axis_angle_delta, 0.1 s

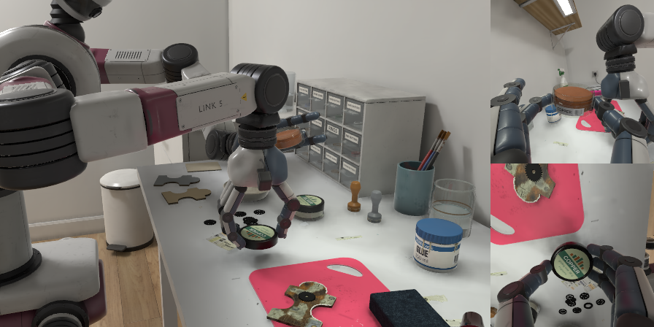R 526 -473 799, 1 0 -100, -99 14 -1, 60, tips 0 -40 145, 23 31 147, 0 38 147, -23 31 146. L 618 -366 914, 24 -94 25, -93 -29 -23, 58, tips 0 40 145, 23 -79 145, 0 -36 146, -23 -79 145. Camera 298 -1119 1128, 29 91 -30, 95 -31 0

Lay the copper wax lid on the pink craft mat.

right position: 0.0 0.0 -2.2; rotation: -0.20 -0.97 0.11 0.3; gripper: 4.5; thumb: 0.0 2.8 -0.7; index: 0.0 -1.6 -0.4; middle: 0.0 -1.6 -0.3; ring: 0.0 -1.5 -0.4
left position: 0.0 0.0 0.0; rotation: -0.91 -0.38 -0.13 0.1; gripper: 4.4; thumb: 0.0 -2.9 -0.8; index: 0.0 0.0 0.0; middle: 0.0 4.2 -1.5; ring: 0.0 0.0 0.0
